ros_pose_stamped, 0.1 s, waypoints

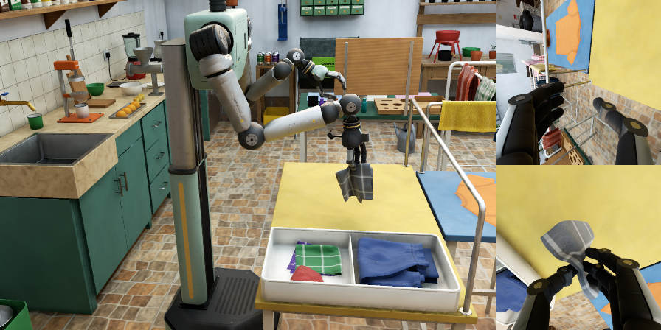R 572 -166 201, 11 0 -99, 34 94 4, 0, tips 0 -7 144, 23 19 147, 0 11 147, -23 20 146. L 504 237 384, 79 -1 -62, -62 0 -79, 45, tips 0 32 145, 23 -31 147, 0 -31 146, -23 -31 147. Base. Camera 504 -1806 869, -18 91 -37, 98 18 -4
right_pose: {position: {x: 0.5717, y: -0.1662, z: 0.2013}, orientation: {x: 0.175, y: 0.983, z: 0.012, w: 0.054}}
right_gripper: {position: 0.0005}
right_thumb: {thumb_x: 0.0000, thumb_y: -0.0070, thumb_z: 0.1436}
right_index: {index_x: 0.0230, index_y: 0.0195, index_z: 0.1467}
right_middle: {middle_x: 0.0000, middle_y: 0.0112, middle_z: 0.1468}
right_ring: {ring_x: -0.0230, ring_y: 0.0197, ring_z: 0.1464}
left_pose: {position: {x: 0.5037, y: 0.2373, z: 0.3841}, orientation: {x: -0.632, y: 0.639, z: -0.313, w: 0.306}}
left_gripper: {position: 0.0453}
left_thumb: {thumb_x: 0.0000, thumb_y: 0.0322, thumb_z: 0.1452}
left_index: {index_x: 0.0230, index_y: -0.0306, index_z: 0.1469}
left_middle: {middle_x: 0.0000, middle_y: -0.0308, middle_z: 0.1464}
left_ring: {ring_x: -0.0230, ring_y: -0.0305, ring_z: 0.1468}
base: {forward: 0.0000, left: 0.0000, turn_left: 0.000}

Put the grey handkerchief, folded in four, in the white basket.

right_pose: {position: {x: 0.5506, y: -0.1777, z: 0.2112}, orientation: {x: 0.249, y: 0.966, z: 0.018, w: 0.074}}
right_gripper: {position: 0.0008}
right_thumb: {thumb_x: 0.0000, thumb_y: -0.0039, thumb_z: 0.1423}
right_index: {index_x: 0.0230, index_y: 0.0196, index_z: 0.1470}
right_middle: {middle_x: 0.0000, middle_y: 0.0056, middle_z: 0.1447}
right_ring: {ring_x: -0.0230, ring_y: 0.0193, ring_z: 0.1468}
left_pose: {position: {x: 0.5033, y: 0.2371, z: 0.3844}, orientation: {x: -0.632, y: 0.640, z: -0.311, w: 0.307}}
left_gripper: {position: 0.0452}
left_thumb: {thumb_x: 0.0000, thumb_y: 0.0328, thumb_z: 0.1452}
left_index: {index_x: 0.0230, index_y: -0.0308, index_z: 0.1468}
left_middle: {middle_x: 0.0000, middle_y: -0.0307, middle_z: 0.1469}
left_ring: {ring_x: -0.0230, ring_y: -0.0310, ring_z: 0.1467}
base: {forward: 0.0001, left: -0.0009, turn_left: 0.000}
